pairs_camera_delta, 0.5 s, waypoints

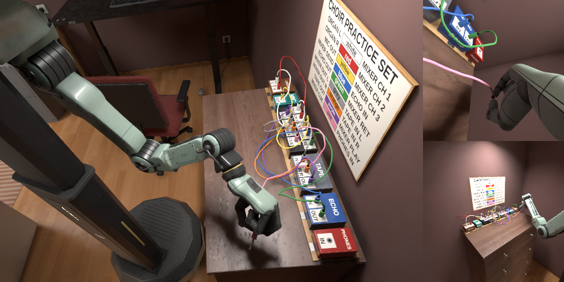R 119 247 675, -6 97 25, 85 18 -50, 0, tips 22 42 129, 24 69 130, 8 54 75, -14 52 67. Base. Camera 797, -12 -64 -76

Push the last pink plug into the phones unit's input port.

position x=+59 y=-28 z=-50 rotation rx=+15.6 ry=+12.6 rz=-6.0 grip=-1 thumb thumb_x=+3 thumb_y=+16 thumb_z=-9 index index_x=+3 index_y=-15 index_z=-8 middle middle_x=+0 middle_y=-1 middle_z=+0 ring ring_x=+0 ring_y=+0 ring_z=+0 | base forward=+0 left=+0 turn_left=+0.0
